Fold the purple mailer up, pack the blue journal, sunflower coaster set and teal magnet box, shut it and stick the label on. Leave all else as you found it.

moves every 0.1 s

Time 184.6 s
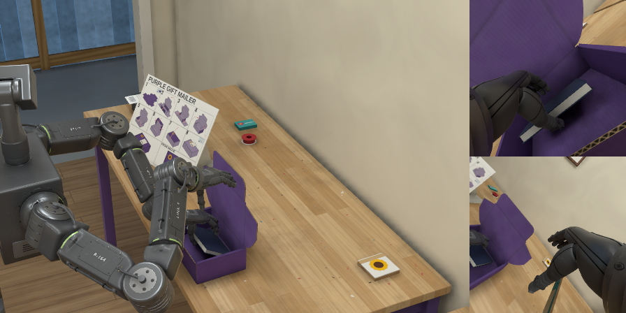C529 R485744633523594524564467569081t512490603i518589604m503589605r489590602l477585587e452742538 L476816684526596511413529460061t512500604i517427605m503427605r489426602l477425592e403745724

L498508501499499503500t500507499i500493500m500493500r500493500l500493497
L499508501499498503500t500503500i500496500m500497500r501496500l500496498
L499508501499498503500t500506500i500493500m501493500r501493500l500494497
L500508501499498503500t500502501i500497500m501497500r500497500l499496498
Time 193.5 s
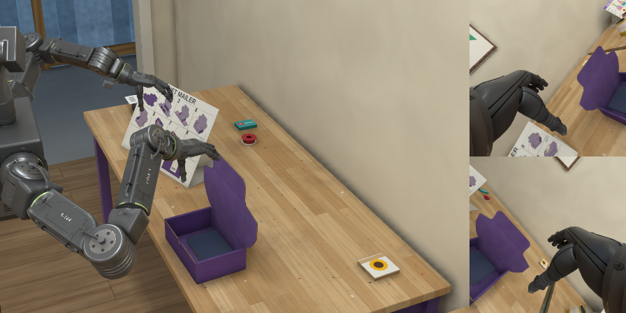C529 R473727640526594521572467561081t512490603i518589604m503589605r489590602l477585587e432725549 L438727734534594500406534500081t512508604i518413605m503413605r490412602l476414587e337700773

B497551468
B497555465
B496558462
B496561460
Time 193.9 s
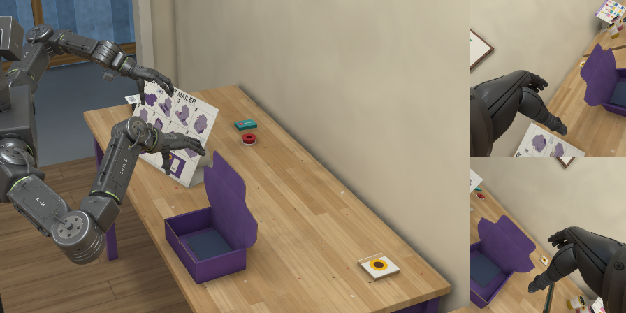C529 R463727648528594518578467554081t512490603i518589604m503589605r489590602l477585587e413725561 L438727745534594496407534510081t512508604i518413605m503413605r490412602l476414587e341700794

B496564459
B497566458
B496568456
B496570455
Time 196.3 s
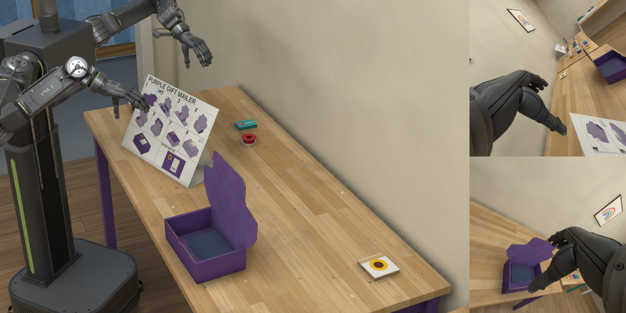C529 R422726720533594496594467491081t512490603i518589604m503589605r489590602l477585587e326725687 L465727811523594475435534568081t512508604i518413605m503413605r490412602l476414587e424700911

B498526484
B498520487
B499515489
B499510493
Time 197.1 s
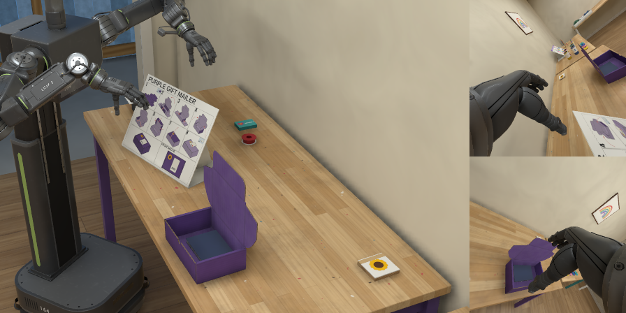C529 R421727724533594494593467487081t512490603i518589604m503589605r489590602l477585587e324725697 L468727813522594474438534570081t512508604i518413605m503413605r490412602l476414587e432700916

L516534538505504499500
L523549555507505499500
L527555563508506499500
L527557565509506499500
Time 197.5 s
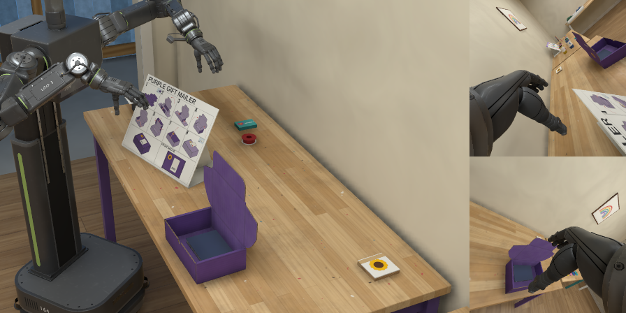C529 R421726725533594494593467487081t512490603i518589604m503589605r489590602l477585587e324725697 L474739827522595479441530575081t512508604i518413605m503413605r490412602l476414587e426710924

L528557564509506499500
L527557564509506499500
L527557564509505499500
L527557564510505499500
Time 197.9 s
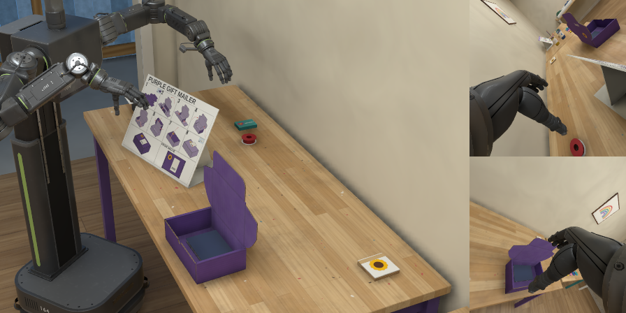C529 R421726725533594494593467487081t512490603i518589604m503589605r489590602l477585587e324725697 L482756846521597486447523581081t512508604i518413605m503413605r490412602l476414587e416718931

L527558564510506499500
L528557564510506499500
L528557565510506499500
L528557565510506498500
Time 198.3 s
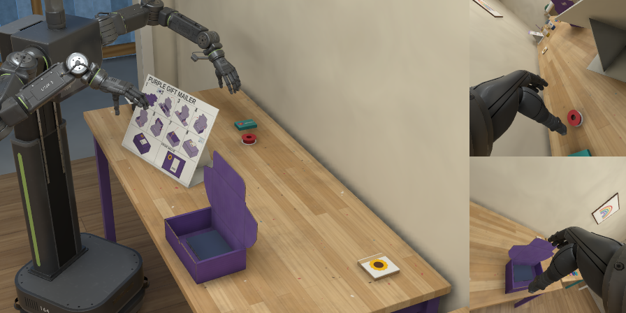C529 R421726725533594494593467487081t512490603i518589604m503589605r489590602l477585587e324725697 L490774866520598494452515586081t512508604i518413605m503413605r490412602l476414587e414720933

L528557565510506498500
L528557564510506498500
L528557564510506498500
Re501500501 L528556564510506498500e531508476
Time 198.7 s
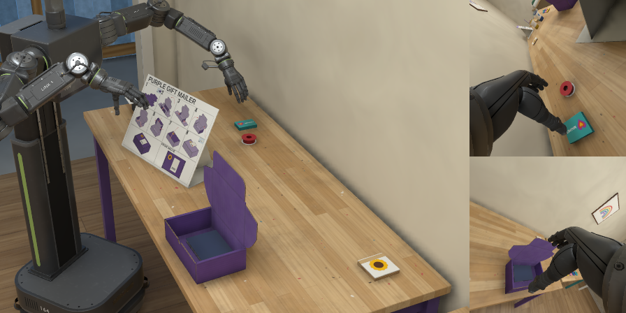C529 R421726725533594494593467487081t512490603i518589604m503589605r489590602l477585587e324725697 L499792886520598502458507591081t512508604i518413605m503413605r490412602l476414587e419719930

L527553561509506498500e531518472
L519539544507504498500
L510524525
L503510509
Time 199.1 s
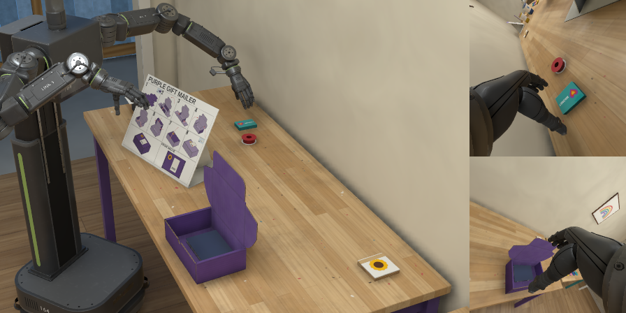C529 R421727725533594494593467487081t512490603i518589604m503589605r489590602l477585587e324724697 L506807903522597509463500593081t512508604i518413605m503413605r490412602l476414587e427724923

hold
hold
hold
hold
hold
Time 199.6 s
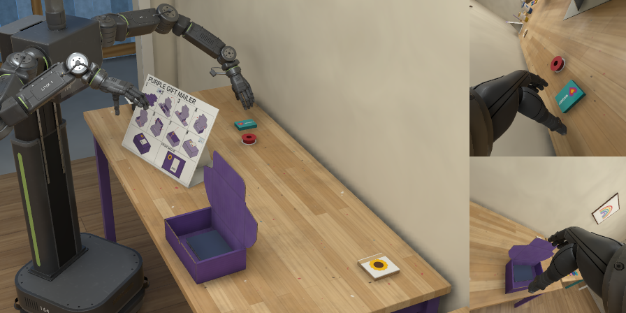C529 R421726725533594494593467487081t512490603i518589604m503589605r489590602l477585587e324724697 L506807903522597509463500593081t512508604i518413605m503413605r490412602l476414587e427724923

hold
L498499499
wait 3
L505518487
L510537477e518528474
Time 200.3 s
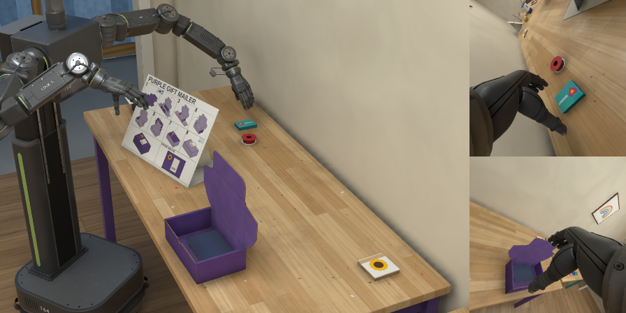C529 R421726725533594494593467487081t512490603i518589604m503589605r489590602l477585587e324724697 L506808902522597509463500593081t512508604i518413605m503413605r490412602l476414587e428725922

L510549475e519540469
L507550481e512544471
L502544490e506540476
L499535496e502534481
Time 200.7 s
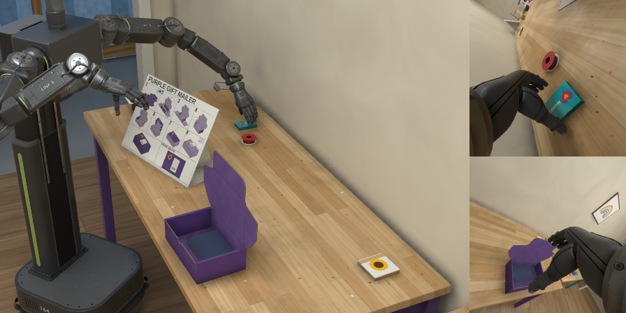C529 R421727724533594494593467487081t512490603i518589604m503589605r489590602l477585587e324724697 L509822896522597509463500593081t512508604i518413605m503413605r490412602l476414587e433736914

L497523499
hold
hold
hold
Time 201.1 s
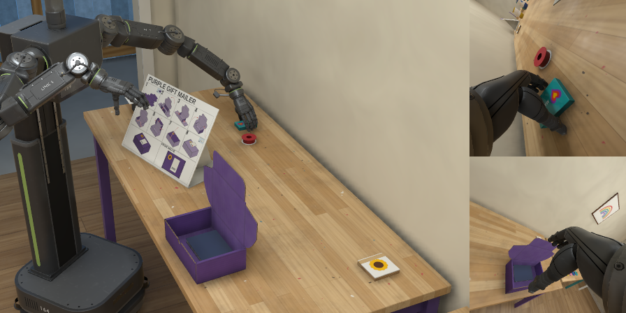C529 R421726725533594494593467487081t512490603i518589604m503589605r489590602l477585587e324724697 L509828896522597509463500593081t512508604i518413605m503413605r490412602l476414587e433742911

Li500500501
hold
Lt500497500i500506501m500503500r500503500l500502501
Lt500495501m500505500r500506500l500503502
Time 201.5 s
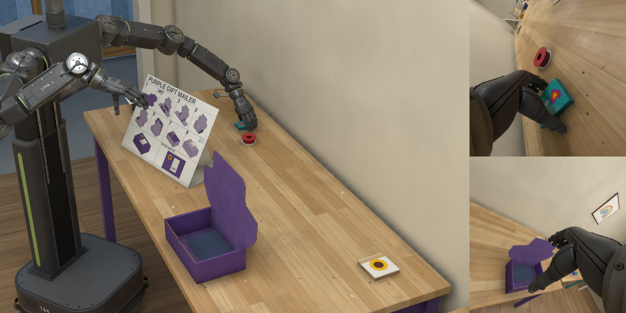C529 R421726725533594494593467487081t512490603i518589604m503589605r489590602l477585587e324724697 L509828896523597509463500593080t513506604i517414605m503414605r490414602l477415587e433742911

Lt500494500i500506500m500505500
Lt500495500i500507500m500505500r500506500
Lt500496500i501507501m500505500r500506500l500504502
Lt500496500i501508501m500505500r500506500l500504502
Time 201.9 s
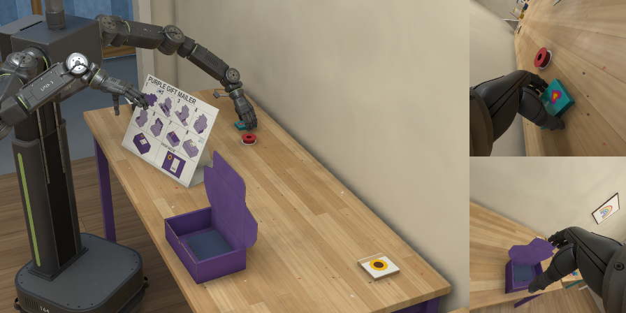C529 R421726725533594494593467487081t512490603i518589604m503589605r489590602l477585587e324724697 L509828895523597509463500593069t512500605i517418605m504421605r490422602l476419589e433742911

Lt500495500i501508501m500505500r500506500l500504502
Lm500505500r500506500l500504502
Lt500495500i500507501m500505500r500505500l500504502
Lt500495500i500507501m500505500r500505500l500504501
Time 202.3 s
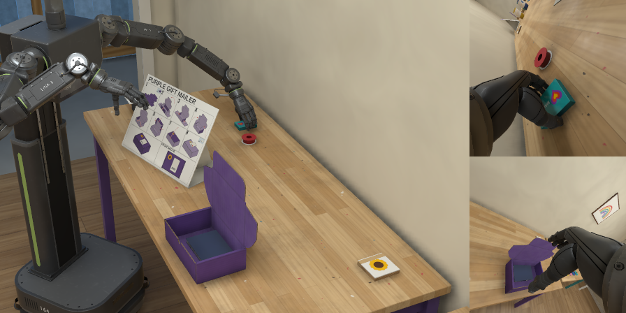C529 R421726724533594494593467487081t512490603i518589604m503589605r489590602l477585587e324724697 L509828895523597509463500593059t512496604i517421605m504427605r490428602l477424591e433742911

Lm500505500r500505500l500505501
Lt500495500m500505500r500505500l500504500
Lt500501500m500502500r500499500l500501499
Lm500499500r500499500l500499499
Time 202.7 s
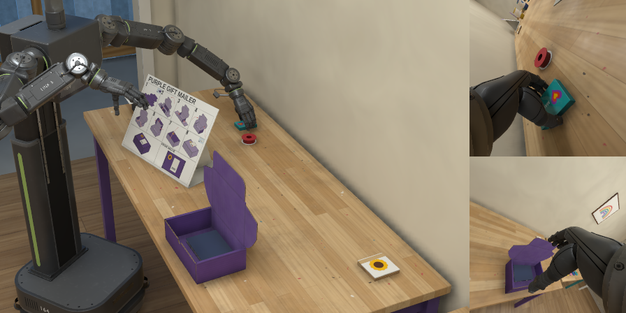C529 R421726724533594494593467487081t512490603i518589604m503589605r489590602l477585587e324724697 L509828895523597509463500593057t513495604i517422605m504430605r489431602l478431593e433742911

Lm500499500l499498498
Lt500494500i501503500m500502499r500501500l499498498
Lt501483499i500509501m500505499r500502500
Lt502472496i500515500m500508498r500503500
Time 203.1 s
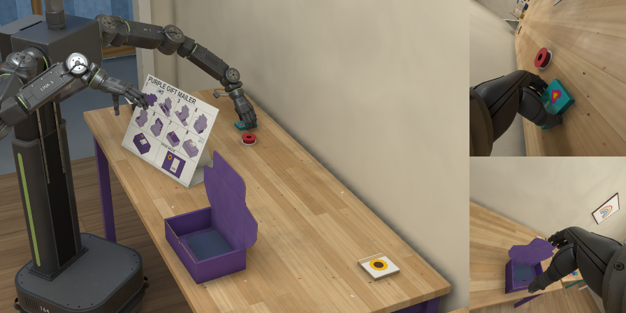C529 R421726725533594494593467487081t512490603i518589604m503589605r489590602l477585587e324724697 L509828895523597509463500593054t513492605i517423605m503429605r489430602l477430592e433742911

Lt502471495i500518500m500509499r500504500
Lt501473494i501516499m500514498r500506500l500501500
L499501501t500473494m501516497l500503500
L499496501
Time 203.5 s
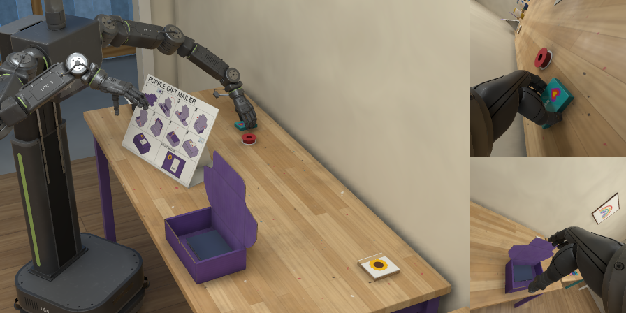C529 R421726724533594494593467487081t512490603i518589604m503589605r489590602l477585587e324724697 L509828895523597509463500593049t514490605i517427605m503429605r489429602l477431591e433742911

L499491501t499473494r501506499
L499485501
L499481501
L498480500
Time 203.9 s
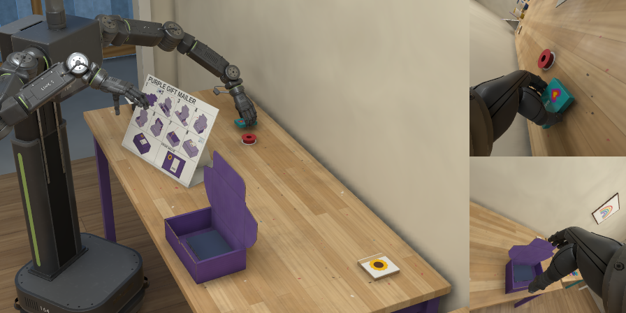C529 R421726725533594494593467487081t512490603i518589604m503589605r489590602l477585587e324724697 L509824896523597509463500593049t514491605i518428605m504429605r489430602l477433591e432739913

L498480500
L498485500t498471493i500511499
hold
hold
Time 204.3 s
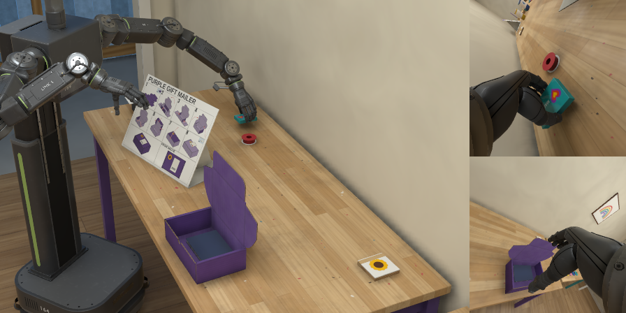C529 R421726725533594494593467487081t512490603i518589604m503589605r489590602l477585587e324724697 L509820896522597509463500593049t513491605i518428605m504430605r489430602l477433591e431735916

L499498500
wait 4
R498500499
hold
hold
hold
L499474499e494490511
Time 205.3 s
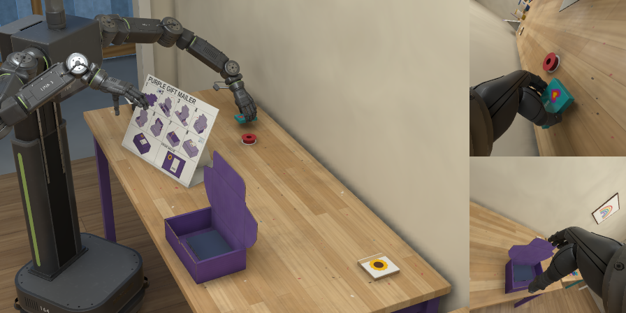C529 R421727724533594494593467487081t512490603i518589604m503589605r489590602l477585587e324724697 L509819896522597509463500593049t513491605i518429605m504430605r489430602l477433591e431735916

L499450499
L499430500
L499424500
L498426500
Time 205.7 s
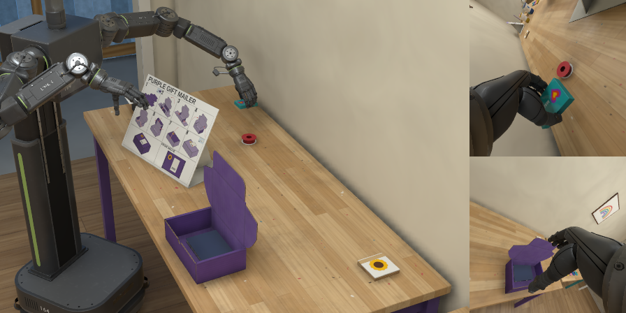C529 R421726725533594494593467487081t512490603i518589604m503589605r489590602l477585587e324724697 L509800896523597509463500593049t513491605i518429605m504430605r490430602l477433591e427727922

L498430498499499500500
L496434494
L493436489498498501500
L489438483498498501500
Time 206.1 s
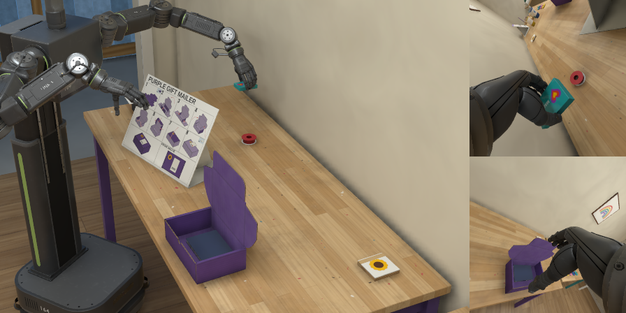C529 R421727724533594494593467487081t512490603i518589604m503589605r489590602l477585587e324724697 L508783894522597509462500592049t513491605i518429605m504430605r490430602l477433591e422720927

L485439477497497501500
L481441469497496502500
L478443462496495502500
L474445455495495502500
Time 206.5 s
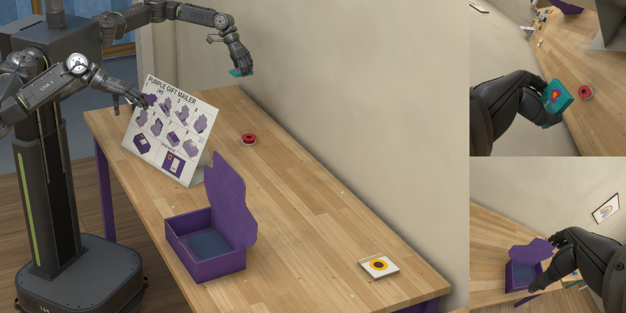C529 R421727725533594494593467487081t512490603i518589604m503589605r489590602l477585587e324724697 L503763884520598506458503591049t513491605i518429605m504430605r490430602l477433591e418716930

L471447450494494503500
L467449444493493503500
L465451439493492503500
L461453433492492503500
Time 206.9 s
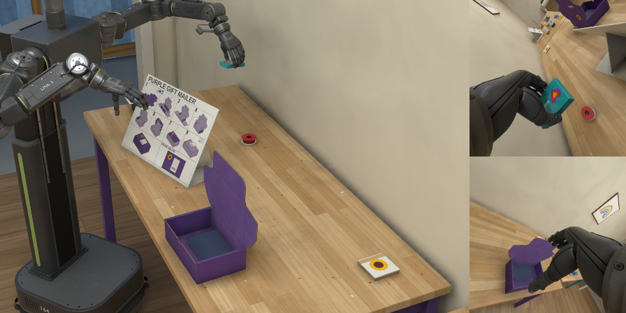C529 R421727724533594494593467487081t512490603i518589604m503589605r489590602l477585587e324724697 L494747866518598502451507587049t513491605i518429605m504430605r489430602l477433591e417715931

L458455428492491504500
L455458423491491504500
Re502500500 L453461418490490504500e533500473
L451465414489489504500e539497463
